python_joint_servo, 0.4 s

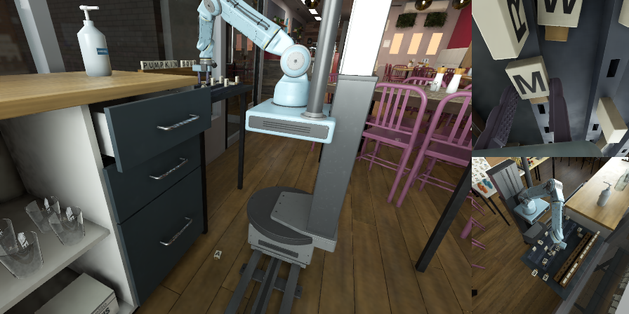R joints -11 53 -49 93 -116 -66 43, 590 -177 836, 0 0 -100, -98 -20 0, 37. Torso joints 453. Base. Camera -127 988 982, 37 -83 -42, -91 -42 3
arm.servo_j([-0.186, 0.931, -0.847, 1.616, -2.018, -1.152, 0.751])
arm.gripper.move(0.037)
torso.move(0.453)
base.move(0.000, 0.000, 0.000)

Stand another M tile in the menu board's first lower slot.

arm.servo_j([-0.118, 0.907, -0.817, 1.556, -2.005, -1.271, 0.800])
